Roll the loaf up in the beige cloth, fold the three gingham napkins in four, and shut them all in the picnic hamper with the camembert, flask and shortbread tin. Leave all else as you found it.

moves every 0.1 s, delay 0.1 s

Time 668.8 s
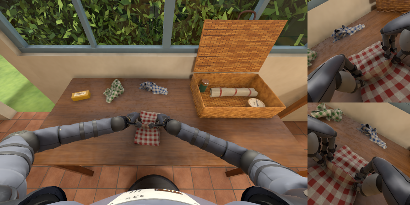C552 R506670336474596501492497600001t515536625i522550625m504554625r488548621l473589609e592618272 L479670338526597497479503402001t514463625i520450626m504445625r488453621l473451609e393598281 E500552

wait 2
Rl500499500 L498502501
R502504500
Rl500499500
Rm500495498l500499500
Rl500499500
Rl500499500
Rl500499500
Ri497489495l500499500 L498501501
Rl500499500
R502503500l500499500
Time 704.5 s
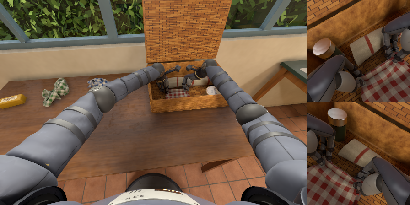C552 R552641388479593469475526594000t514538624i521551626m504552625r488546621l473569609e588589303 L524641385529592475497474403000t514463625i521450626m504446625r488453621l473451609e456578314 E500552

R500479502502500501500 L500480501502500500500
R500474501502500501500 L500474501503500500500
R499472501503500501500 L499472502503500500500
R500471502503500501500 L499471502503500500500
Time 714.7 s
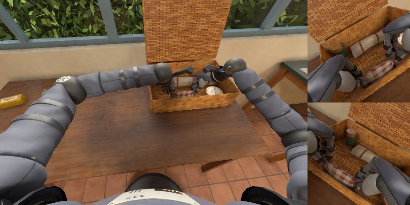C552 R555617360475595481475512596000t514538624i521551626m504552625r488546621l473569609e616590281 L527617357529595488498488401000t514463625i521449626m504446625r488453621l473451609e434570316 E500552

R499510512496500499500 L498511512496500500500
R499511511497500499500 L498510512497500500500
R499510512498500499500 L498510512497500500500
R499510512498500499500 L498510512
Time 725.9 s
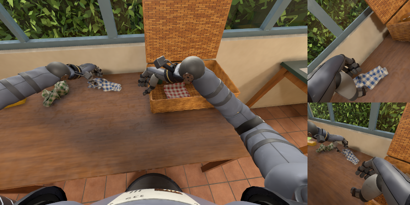C552 R490589339444582485463492592035t515522624i521572626m504572626r488573622l472574609e588598298 L422611379506597525478526406040t515481624i521426625m504425625r488425622l472423609e373561275 E500552

L500505504499499500500t500517500i500483500m500483500r500485500l500484499
L498513511498498500500t500524500i500476500m500478500r500483500l500479496
L497521518498497501500t501521500i500477499m500478500r500476500l500482493
L497526522498496501500t500515498m500485500l500491495
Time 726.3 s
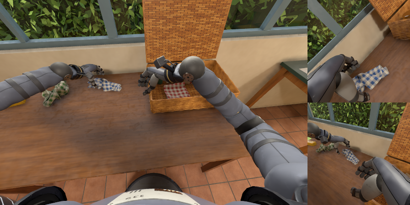C552 R490589339444582485463491592035t515522624i521572626m504572626r488573622l472574609e589598298 L421615382505597524480524405082t515502625i521404626m504405625r487408622l472404607e374562277 E500552

L496527523498496501500m500492500l499493496
L496526520498496500500t500503499l499496498
L497524515499497500500
L499520510
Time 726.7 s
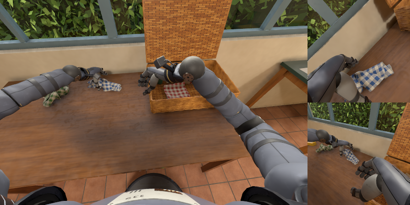C552 R490589339444582485463492592035t515522624i521572626m504572626r488573622l472574609e589598297 L419627391504598520485521403096t515512623i521394624m504394625r487393622l472397603e381566285 E500552

L500517506
L500515505e506504506
L500515504
L500515503
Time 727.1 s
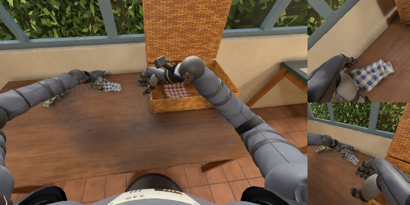C552 R490589339444582485463492592035t515522624i521572626m504572626r488573622l472574609e589598298 L419634394503598521485521403096t515512623i521394624m504394625r487393622l472396602e384570289 E500552

L500516503
L500515503
L500512503
L501508502
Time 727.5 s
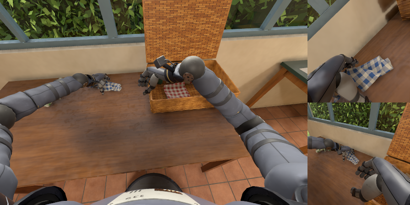C552 R490589339444582485463492592035t515522624i521572626m504572626r488573622l472574609e589598298 L419641395503598521485521403096t515512623i521394624m504394625r487393622l472396602e387572290 E500552

L500504501
hold
hold
L500500500
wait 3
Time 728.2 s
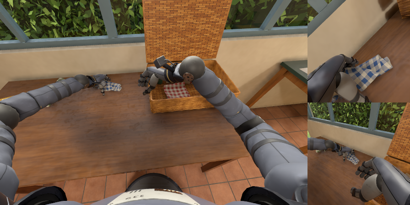C552 R490589339444582485463492592035t515522624i521572626m504572626r488573622l472574609e589598298 L419642395503598521485521403096t515512623i521394624m504394625r487393622l472396602e388574291 E500552

Lt500490502i500508501m500504500r500504500l500503502
Lt500489502m500505500r500505500
Li500507501m500505500l500504502
Lt500495500i500505500m500505500r500504500l501504502
Lt500496500i500505500m500505500r500504500
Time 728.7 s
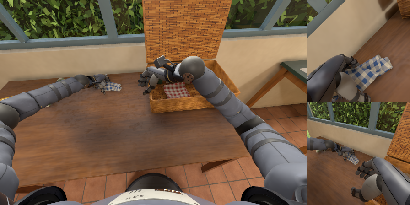C552 R490589339444582485463492592035t515522624i521572626m504572626r488573622l472574609e589598298 L419642396503598521485521403086t515502625i521403625m504399625r488398622l472400605e388574291 E500552

Lt500496500i500504500m500505500r500504500
Lt500495500i500505500m500505500r500504500l500503501
Lt500495500i500505500m500505500r500504500l500503501
Lt500496500i500505500m500505500r500504500
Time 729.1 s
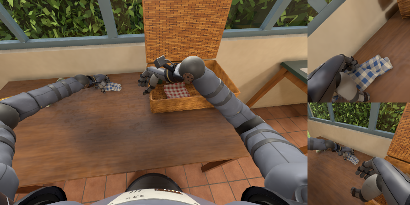C552 R490589339444582485463492592035t515522624i521572626m504572626r488573622l472574609e589598298 L419642396503598521485521403076t515497625i521408625m504405625r488403622l473403606e388574291 E500552

Lt500496500i500505500m500505500r500504500l500505502
Lt500496500i500505500m500505500r500504500l500512503
Li500505500m500505500r500504500l500511502
Lt500496500i500505500m500505500r500504500l500507501
